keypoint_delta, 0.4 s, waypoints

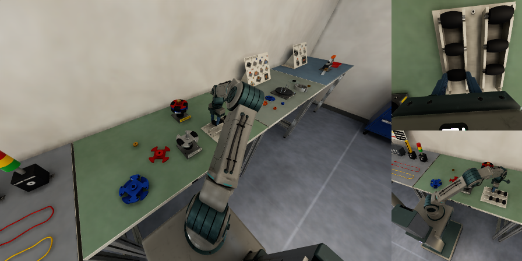R 135 578 712, 0 100 0, 60 1 -80, 43. Base. Camera 634, 0 69 73, 100 0 0

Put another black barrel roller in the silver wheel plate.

R481460486503500487497500515 B500500500
